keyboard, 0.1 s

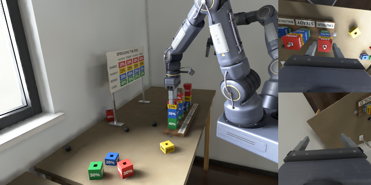R 527 169 1436, -11 99 13, -76 0 -65, 110. L 152 322 908, -1 100 0, -44 0 -90, 55. Base. Camera 493, -2 29 96, 100 6 0

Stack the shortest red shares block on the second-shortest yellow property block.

L> z9
